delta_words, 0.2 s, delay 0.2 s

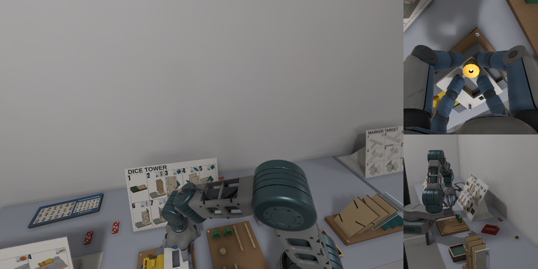R -73 689 234, 0 100 0, 28 0 -96, 35, tips 0 -27 157, 27 0 157, 0 27 157, -27 0 157. Base. Camera 778, 0 58 81, 100 0 0

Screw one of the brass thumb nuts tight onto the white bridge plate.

R down 2 near 1 ccw 24 open 1t500501500i500500500m500500500r501500500
